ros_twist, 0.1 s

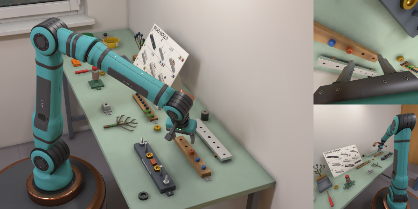R 590 -305 72, 23 33 -92, -82 57 0, 68. Camera 130 -1571 1050, 23 82 -52, 97 -26 1

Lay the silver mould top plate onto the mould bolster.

twist: {linear: {x: 0.163, y: 0.058, z: -0.002}, angular: {x: -0.48, y: 0.16, z: 0.92}}
gripper: {position: 0.068}
